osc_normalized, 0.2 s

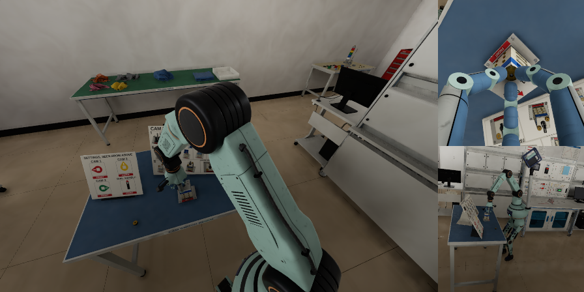R 471 106 115, 1 0 -100, 100 -7 1, 13, tips 0 -14 146, 12 7 146, -13 7 147. Base. Camera 41 164 748, 61 -41 -68, -56 -83 0

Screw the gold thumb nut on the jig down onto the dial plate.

[0.000, 0.000, 0.000, 0.005, -0.002, 0.722, 0.82, 0.000, 0.000, 0.000, 0.000, 0.000, 0.000, 0.000, 0.000, 0.000, 0.000, 0.000, 0.000]
